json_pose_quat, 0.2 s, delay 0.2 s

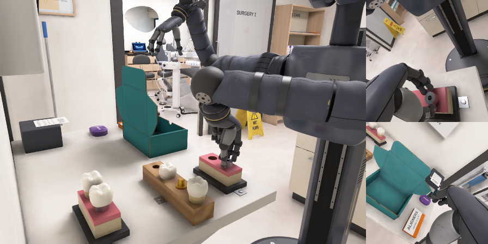R 337 -492 303, 0 0 -100, 100 0 0, 96, tips 15 -12 123, 21 106 124, 4 106 125, -13 107 122, -28 104 102. L 461 -48 70, 0 0 -100, 92 38 0, 24, tips 13 -27 124, 24 -67 125, 6 -65 124, -10 -43 56, -22 -42 51. Camera 912 346 346, -59 -75 -30, -79 61 2
{"right": {"position": [0.337, -0.492, 0.303], "rotation": [0.001, -0.707, -0.707, 0.000], "gripper": 0.096, "thumb": [0.015, -0.012, 0.123], "index": [0.021, 0.106, 0.124], "middle": [0.004, 0.106, 0.125], "ring": [-0.013, 0.107, 0.122], "little": [-0.028, 0.104, 0.102]}, "left": {"position": [0.461, -0.048, 0.070], "rotation": [0.001, 0.556, 0.831, -0.001], "gripper": 0.024, "thumb": [0.013, -0.027, 0.124], "index": [0.024, -0.067, 0.125], "middle": [0.006, -0.065, 0.124], "ring": [-0.010, -0.043, 0.056], "little": [-0.022, -0.042, 0.051]}}

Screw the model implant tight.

{"right": {"rotation": [0.000, -0.708, -0.706, 0.000]}, "left": {"position": [0.462, -0.047, 0.069], "rotation": [0.000, 0.226, 0.974, 0.001], "gripper": 0.027, "thumb": [0.013, -0.026, 0.124], "index": [0.024, -0.068, 0.125], "middle": [0.006, -0.068, 0.124], "ring": [-0.010, -0.041, 0.059], "little": [-0.022, -0.041, 0.054]}}
